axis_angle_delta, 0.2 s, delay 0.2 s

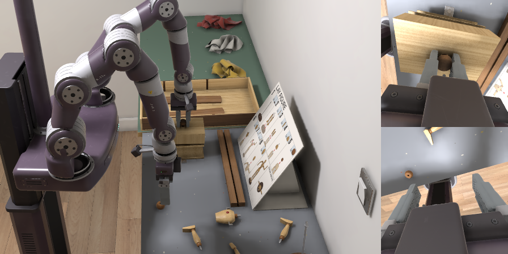R 325 -130 1005, 0 0 -100, 0 -100 0, 94. L 344 334 943, -4 6 -100, 99 11 -4, 25. Base. Camera 481 -1432 2114, -5 83 -56, 100 5 -2

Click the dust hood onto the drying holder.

right position: 0.0 0.0 0.0; rotation: 0.77 0.64 -0.08 0.1
left position: -0.6 0.5 -0.6; rotation: -0.80 -0.60 -0.02 3.2; gripper: 1.5
base: 0.0 0.0 0.0
